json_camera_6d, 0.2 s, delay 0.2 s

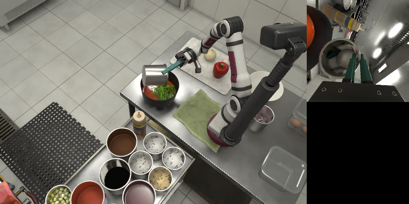R 48 -135 1147, -80 54 -26, 18 -19 -96, 11. Camera 1156, 3 -50 -86
{"arm": {"position": [0.048, -0.135, 1.147], "rotation": [0.574, 0.817, -0.052, 0.184, -0.191, -0.964], "gripper": 0.011}}

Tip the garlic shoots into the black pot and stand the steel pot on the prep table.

{"arm": {"position": [0.074, -0.128, 1.132], "rotation": [0.708, 0.701, -0.088, -0.037, -0.088, -0.995], "gripper": 0.000}}
